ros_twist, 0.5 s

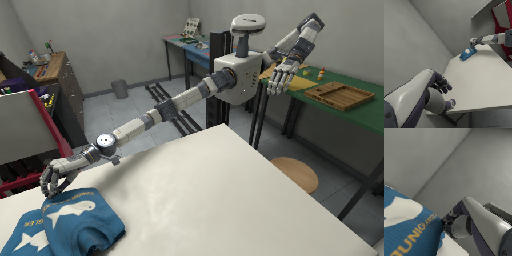R 144 -1085 888, 18 -79 -58, 13 -57 81, 0, tips 15 36 125, 24 47 124, 4 47 125, -12 47 122, -28 49 109. L 407 -285 1035, 4 -42 -91, -8 90 -42, 22, tips 15 -28 124, 21 -66 125, 4 -65 125, -13 -67 121, -28 -68 109. Base. Camera 706 -973 1362, -62 53 -58, 67 74 -5

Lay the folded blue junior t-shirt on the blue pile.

right_twist: {linear: {x: -0.023, y: 0.000, z: -0.027}, angular: {x: 0.07, y: 0.01, z: -0.01}}
right_gripper: {position: 0.000}
right_thumb: {thumb_x: 0.000, thumb_y: 0.000, thumb_z: 0.000}
right_index: {index_x: 0.000, index_y: 0.000, index_z: 0.000}
right_middle: {middle_x: 0.000, middle_y: 0.000, middle_z: 0.000}
right_ring: {ring_x: 0.000, ring_y: 0.000, ring_z: 0.000}
right_little: {little_x: 0.000, little_y: 0.000, little_z: 0.000}
left_twist: {linear: {x: 0.000, y: 0.000, z: 0.000}, angular: {x: 0.00, y: 0.00, z: 0.00}}
left_gripper: {position: 0.023}
left_thumb: {thumb_x: 0.000, thumb_y: 0.000, thumb_z: 0.000}
left_index: {index_x: 0.000, index_y: 0.000, index_z: 0.000}
left_middle: {middle_x: 0.000, middle_y: 0.000, middle_z: 0.000}
left_ring: {ring_x: 0.000, ring_y: 0.000, ring_z: 0.000}
left_little: {little_x: 0.000, little_y: 0.000, little_z: 0.000}
cmd_vel: {linear: {x: 0.000, y: 0.000}, angular: {z: 0.000}}
